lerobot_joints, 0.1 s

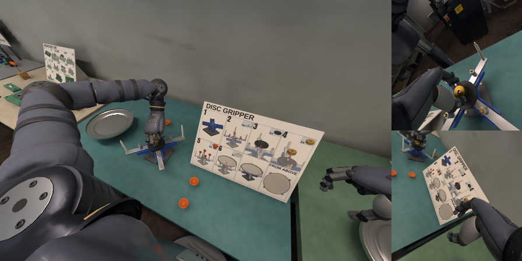R joints 47 66 -24 139 86 -83 18, 380 -200 246, 0 0 -100, 70 71 0, 46, tips 15 16 124, 24 77 126, 6 77 125, -10 40 66, -22 39 59. L joints 97 71 -109 98 118 -103 -134, 372 391 119, 0 -1 -100, 94 35 0, 26, tips 21 -26 124, 25 -68 126, 6 -66 125, -10 -41 57, -21 -40 52. Torso joints 723. Base. Head 30 46. Camera 120 39 585, 60 35 -72, 50 -87 0
{"right_j1.pos": 47.2, "right_j2.pos": 66.1, "right_j3.pos": -24.5, "right_j4.pos": 139.1, "right_j5.pos": 86.1, "right_j6.pos": -83.2, "right_j7.pos": 17.9, "right_grip.pos": 48, "right_thumb_x.pos": 15.0, "right_thumb_y.pos": 16.2, "right_thumb_z.pos": 124.5, "right_index_x.pos": 24.2, "right_index_y.pos": 76.9, "right_index_z.pos": 125.7, "right_middle_x.pos": 6.2, "right_middle_y.pos": 77.3, "right_middle_z.pos": 125.1, "right_ring_x.pos": -9.7, "right_ring_y.pos": 40.1, "right_ring_z.pos": 65.8, "right_little_x.pos": -21.6, "right_little_y.pos": 38.8, "right_little_z.pos": 59.4, "left_j1.pos": 96.8, "left_j2.pos": 71.2, "left_j3.pos": -108.9, "left_j4.pos": 97.7, "left_j5.pos": 117.5, "left_j6.pos": -103.1, "left_j7.pos": -133.5, "left_grip.pos": 27, "left_thumb_x.pos": 20.8, "left_thumb_y.pos": -25.6, "left_thumb_z.pos": 124.0, "left_index_x.pos": 24.8, "left_index_y.pos": -68.3, "left_index_z.pos": 125.7, "left_middle_x.pos": 5.9, "left_middle_y.pos": -65.5, "left_middle_z.pos": 125.3, "left_ring_x.pos": -9.5, "left_ring_y.pos": -40.9, "left_ring_z.pos": 56.9, "left_little_x.pos": -21.4, "left_little_y.pos": -40.4, "left_little_z.pos": 51.6, "t1.pos": 722.7, "forward.pos": 0.0, "left.pos": 0.0, "turn_left.pos": 0.0, "pan.pos": 29.9, "tilt.pos": 46.0}

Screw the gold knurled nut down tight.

{"right_j1.pos": 47.7, "right_j2.pos": 65.6, "right_j3.pos": -24.8, "right_j4.pos": 139.2, "right_j5.pos": 85.9, "right_j6.pos": -83.7, "right_j7.pos": 18.3, "right_grip.pos": 47, "right_thumb_x.pos": 14.5, "right_thumb_y.pos": 16.7, "right_thumb_z.pos": 124.4, "right_index_x.pos": 24.2, "right_index_y.pos": 76.9, "right_index_z.pos": 125.7, "right_middle_x.pos": 6.2, "right_middle_y.pos": 77.4, "right_middle_z.pos": 125.1, "right_ring_x.pos": -9.7, "right_ring_y.pos": 40.1, "right_ring_z.pos": 65.9, "right_little_x.pos": -21.4, "right_little_y.pos": 38.8, "right_little_z.pos": 59.5, "left_j1.pos": 96.5, "left_j2.pos": 70.2, "left_j3.pos": -108.7, "left_j4.pos": 98.1, "left_j5.pos": 115.4, "left_j6.pos": -105.0, "left_j7.pos": -137.1, "left_grip.pos": 11, "left_thumb_x.pos": 18.1, "left_thumb_y.pos": -57.5, "left_thumb_z.pos": 111.9, "left_index_x.pos": 21.3, "left_index_y.pos": -48.1, "left_index_z.pos": 119.1, "left_middle_x.pos": 5.7, "left_middle_y.pos": -50.1, "left_middle_z.pos": 118.6, "left_ring_x.pos": -10.5, "left_ring_y.pos": -41.7, "left_ring_z.pos": 56.5, "left_little_x.pos": -21.4, "left_little_y.pos": -41.4, "left_little_z.pos": 50.9, "t1.pos": 722.8, "forward.pos": 0.0, "left.pos": 0.0, "turn_left.pos": 0.0, "pan.pos": 29.8, "tilt.pos": 46.0}
